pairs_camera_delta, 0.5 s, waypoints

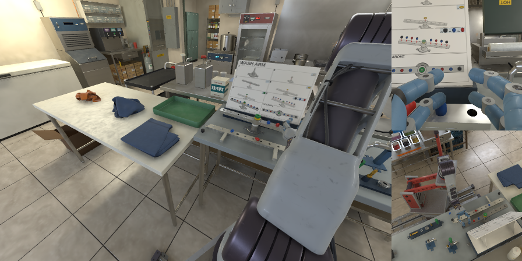R 502 -31 713, 48 -54 69, 88 29 -38, 32, tips 18 -24 147, 18 24 146, -18 24 147, -18 -23 147. Base. Head -31 37. Camera 1389, 0 -80 -60

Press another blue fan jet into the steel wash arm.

position x=+4 y=-7 z=-27 rotation rx=-0.9 ry=+0.2 rz=-0.2 grip=+1 thumb thumb_x=+0 thumb_y=+1 thumb_z=+0 index index_x=+0 index_y=+0 index_z=+0 middle middle_x=+0 middle_y=+0 middle_z=+0 ring ring_x=+0 ring_y=-2 ring_z=+0 | base forward=+0 left=+0 turn_left=+0.0
